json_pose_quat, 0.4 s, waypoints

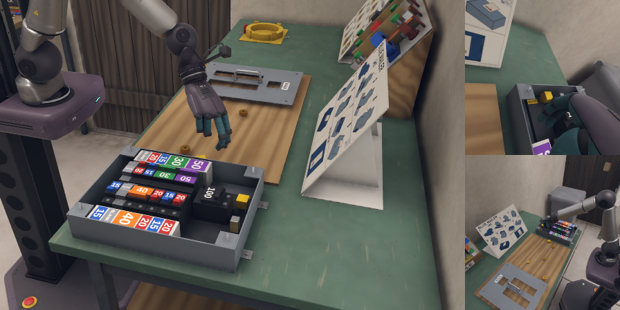R 573 -81 123, 0 0 -100, 74 -67 0, 58, tips 15 10 124, 24 83 125, 6 83 125, -10 40 66, -21 39 59. Base. Camera 844 -919 672, -21 80 -56, 96 26 1
{"arm": {"position": [0.573, -0.081, 0.123], "rotation": [0.001, 0.915, 0.404, 0.000], "gripper": 0.058, "thumb": [0.015, 0.010, 0.124], "index": [0.024, 0.083, 0.125], "middle": [0.006, 0.083, 0.125], "ring": [-0.010, 0.040, 0.066], "little": [-0.021, 0.039, 0.059]}, "base": [0.000, 0.000, 0.000]}

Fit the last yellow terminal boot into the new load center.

{"arm": {"position": [0.528, -0.046, 0.088], "rotation": [0.005, 0.965, 0.264, 0.001]}, "base": [0.000, 0.001, 0.000]}
